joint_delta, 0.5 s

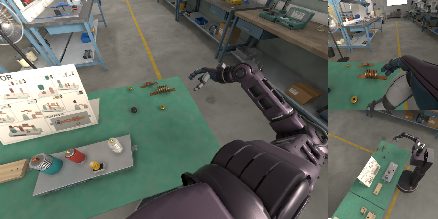R joints -28 61 44 113 84 -58 42, 417 -391 1032, 31 63 -72, 89 -45 0, 66, tips 13 0 104, 20 79 105, 6 79 105, -8 33 56, -18 33 49. Torso joints 687. Base. Head -32 52. Camera 112 -43 1401, 52 -33 -79, -53 -85 0

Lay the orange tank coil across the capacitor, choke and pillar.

R830597036307541639409500t500500500i500500500m500500500r500500500l499500499 B500500500
